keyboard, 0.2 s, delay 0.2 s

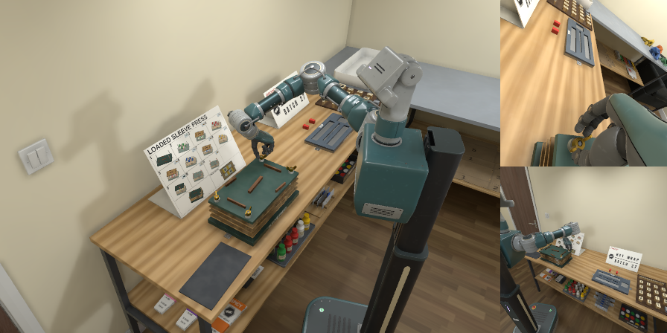R 43 914 1261, 0 100 0, 85 0 53, 20, tips 12 29 125, 23 63 125, 7 65 126, -10 41 66, -22 40 59. Base. Camera 1062, 0 61 79, 100 0 0

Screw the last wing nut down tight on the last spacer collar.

> d1 s1 e9 x14 thumb 3 1 0 middle 0 -1 0
